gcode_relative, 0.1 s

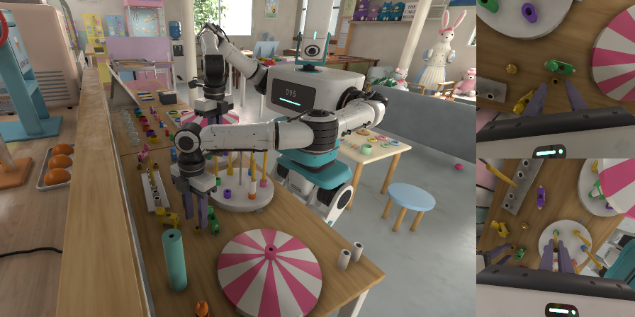R 436 -51 184, 0 0 -100, -97 -23 0, 11. L 599 102 53, -1 0 -100, -23 97 0, 47. Base. Camera 826 596 549, -53 -70 -48, -81 59 2

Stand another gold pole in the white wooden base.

T1 G91 G1 X-0.2 Y0.3 Z-1.0 A0.0 B0.0 C0.0 S0.0
T2 G91 G1 X0.2 Y-0.1 Z-2.3
